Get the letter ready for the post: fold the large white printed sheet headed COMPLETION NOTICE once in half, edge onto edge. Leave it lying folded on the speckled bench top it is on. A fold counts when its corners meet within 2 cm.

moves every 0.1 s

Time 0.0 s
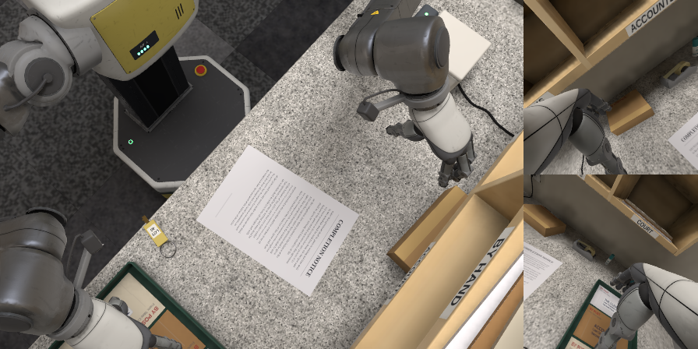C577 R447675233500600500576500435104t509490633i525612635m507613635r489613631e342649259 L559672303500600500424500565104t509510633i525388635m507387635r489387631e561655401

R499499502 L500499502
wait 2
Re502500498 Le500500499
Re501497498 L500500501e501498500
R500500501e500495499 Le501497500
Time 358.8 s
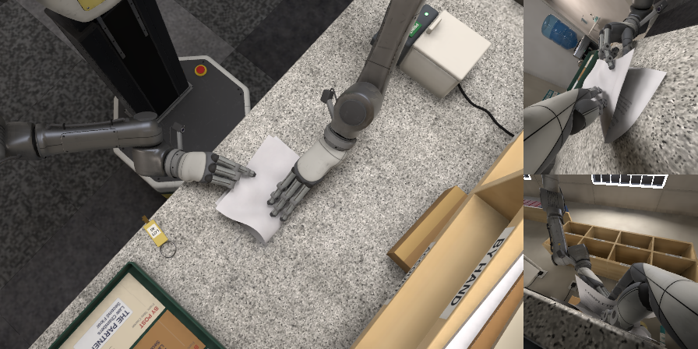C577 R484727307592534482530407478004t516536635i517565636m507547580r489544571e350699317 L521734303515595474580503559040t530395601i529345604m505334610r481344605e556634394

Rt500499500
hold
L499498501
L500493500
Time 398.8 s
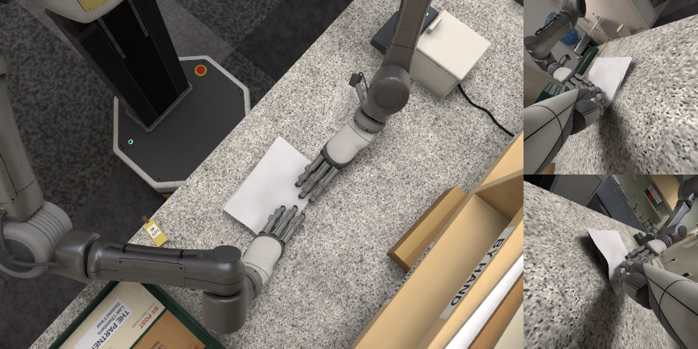C577 R498738263525596493540496591039t531605601i529655604m505666610r481656605e396677268 L536738315513597477579504561040t530395601i529345604m505334610r481344605e560637407

R499502501t500499501 Lt500500501
Ri500500501 L499502501i500501501
Lt500500501
Ri500500501 Lt500501502
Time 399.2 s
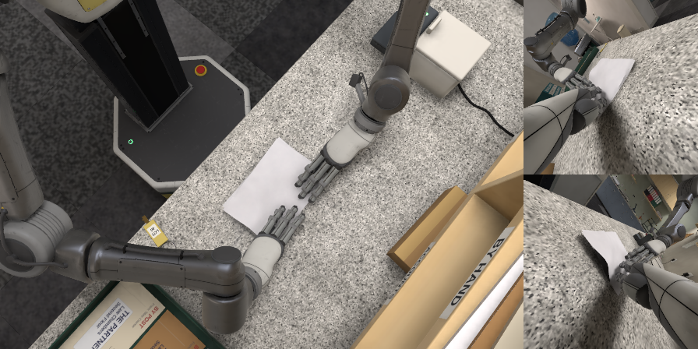C577 R498738263525596493540496591039t531606600i529655604m505666610r481656605e396677268 L536738315512597477579505561038t531394600i529345604m505334610r481344605e559637407

hold
Rt499498503 Lt500501501
Lt499502503
Rt499497503 Li500501502
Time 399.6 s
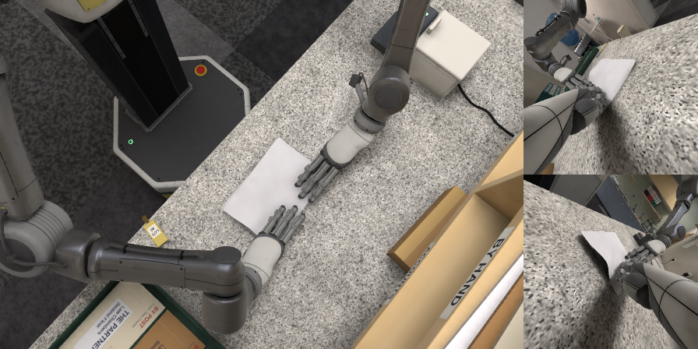C577 R498738263525596493540496591039t531606600i529655605m505666610r481656605e396677268 L536738315512597477579505561038t531394599i529345604m505334610r481344605e559637407

Lt499503504
Rt499497504 Lt499503503i500502502
Rt499498503 L500501501i500500499
Ri500500499 Lt499503503i500501500
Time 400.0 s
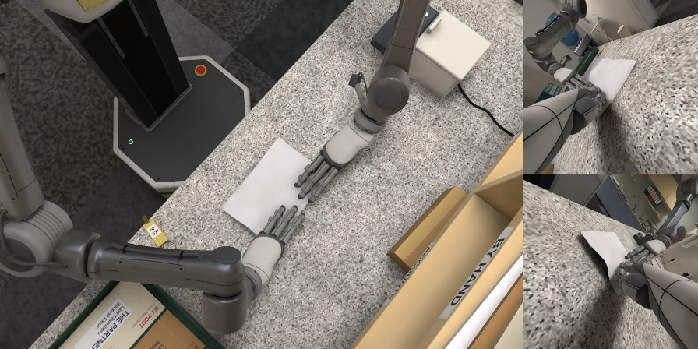C577 R498738263525596494540495591039t531605600i529655605m505666610r481656605e396677268 L536738314512597477579505561038t531394599i529345604m505334610r481344605e559637407

Rt499497503 Lt499503504
Rt499496504 Lt499503503
Ri501499501 Lt499504504i501501502
Rt499498503 Lt499504505
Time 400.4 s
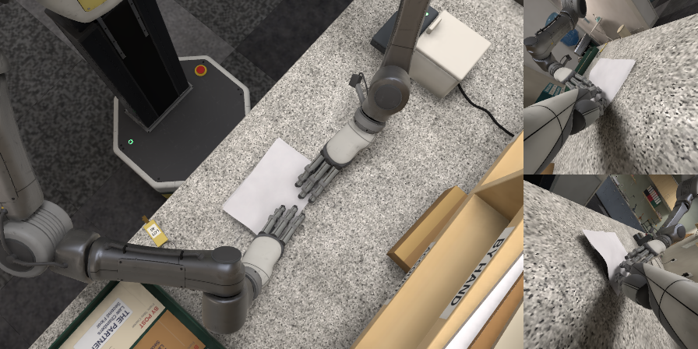C577 R498738263525596494540496591040t531605600i529655604m505666610r481656605e396677268 L536738315512597477579505561039t531395600i529345604m505334610r481344605e559637407

Lt499502503
hold
Rt499496504 Lt499504505
hold
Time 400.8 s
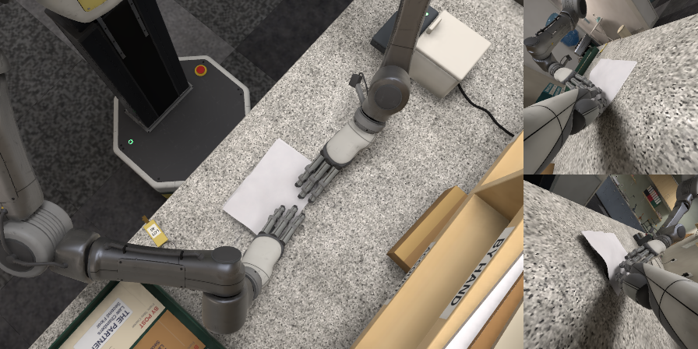C577 R498738263525596494540495591039t531605600i529655604m505666610r481656605e396677268 L536738315512597477579505561038t531394600i529345605m505334610r481344605e559637407

Rt499496505 Lt499505506i501501500
Rt499497503
Lt499506506
Rt499497504i500500501 Lt498506506
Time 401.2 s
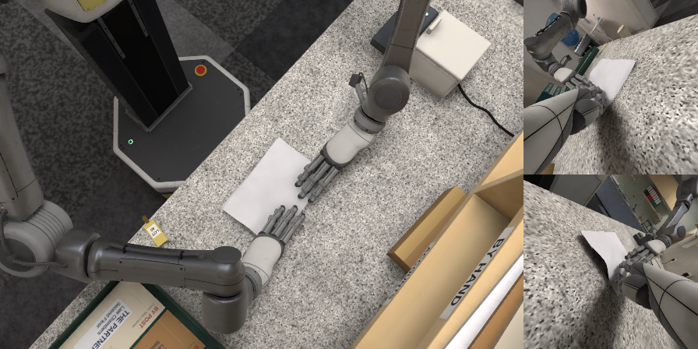C577 R498738263525596493540496591040t531605600i529655604m505666610r481656605e396677268 L536738315512597477579505561039t531395600i529346605m505334610r481344605e559637407

Rt498494507
Rt499496505 L500501501t499504505
R500499500 L500499501
R500498500t499497503i500500499 L500498501t499505506
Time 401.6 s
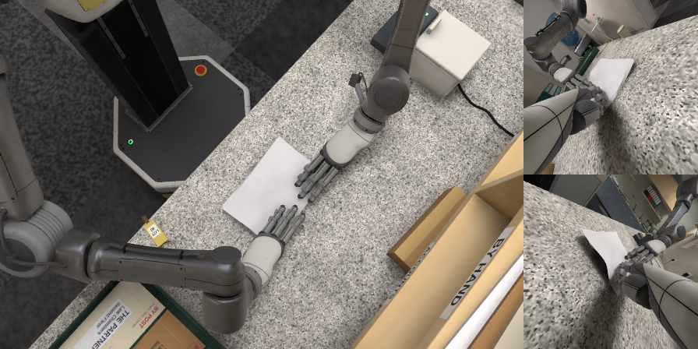C577 R498737263525597494540496591040t530604602i529655605m505666610r481656605e396677268 L536737315512597477579504561040t530396602i529346605m505334610r481344605e559637407

R499497500t499497503i500499500 L501497501t499504505i500499500
R499496500t499497503 L501496501
R499495501t500499502 L500495501
L499496501
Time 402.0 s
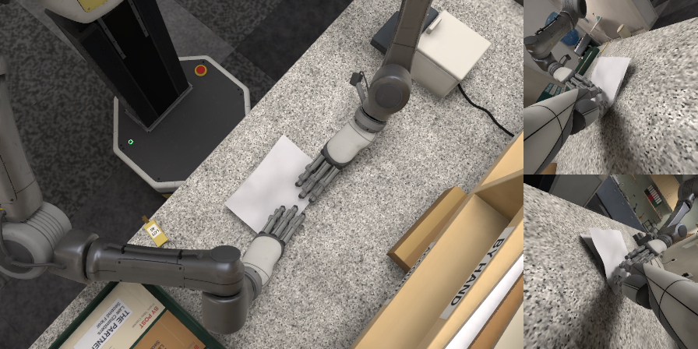C577 R498736263525596493540496591042t530601605i529654605m505666610r481656605e396677267 L536736315513597477579504561043t529399605i529345605m505334610r481344605e560635407

Rt501502498i500501500 Lt500499499
Rt501503497 Lt501497497
Lt501497496
Ri500500499
